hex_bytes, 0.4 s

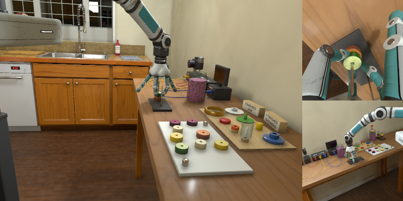R 52 286 1063, 0 100 0, 22 0 -98, 31, tips 0 -24 145, 100 -32 140, 13 19 146, -14 18 146, -100 -32 140. Camera 341, 2 30 95, 100 -5 0

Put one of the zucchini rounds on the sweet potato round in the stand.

8077FD83F800800800E5A8007E880F80080080080081180A7F880E811800800800
